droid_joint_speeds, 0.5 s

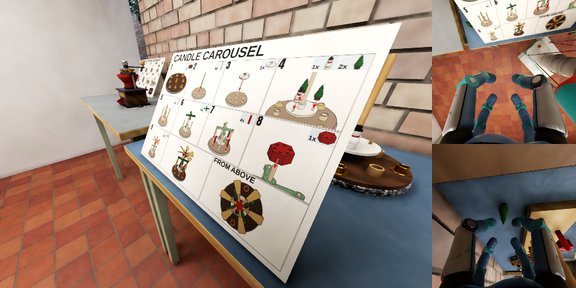R joints 73 103 -115 59 -25 64 34, 333 -719 861, 25 27 -93, -8 96 26, 39, tips 0 -26 123, 26 0 123, 0 26 123, -26 0 123. L joints 97 80 -51 131 -64 101 -13, 327 251 1097, 17 0 -99, 0 -100 0, 40, tips 0 27 123, 27 0 123, 0 -27 123, -27 0 123. Torso joints 383. Base. Head 8 27. Camera 168 13 1003, 88 13 -46, 14 -99 0

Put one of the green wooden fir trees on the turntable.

[-0.13, -0.17, -0.16, -0.11, 0.30, -0.10, -0.20, 0.70, 0.000, 0.003, 0.000, -0.004, 0.000, 0.000, 0.000, -0.003, 0.000, 0.002, 0.000, 0.000, -0.01, 0.00, 0.00, 0.01, -0.01, -0.01, 0.00, 0.68, 0.000, 0.000, 0.000, 0.000, 0.000, 0.000, 0.000, 0.000, 0.000, 0.000, 0.000, 0.000, 0.003, 0.000, 0.000, 0.000, 0.00, 0.00]
